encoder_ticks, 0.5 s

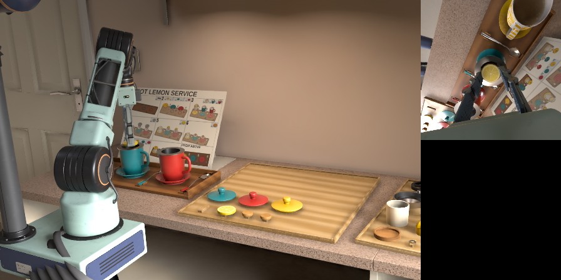R joints -15 41 25 68 -16 75 -94, 549 292 945, -1 0 -100, 73 69 -1, 48. Torso joints 259. Base. Camera -829 -866 1411, 82 50 -27, 50 -86 -6
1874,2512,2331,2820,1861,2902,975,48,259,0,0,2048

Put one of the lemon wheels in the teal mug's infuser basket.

1874,2514,2331,2824,1860,2896,976,47,259,0,0,2048
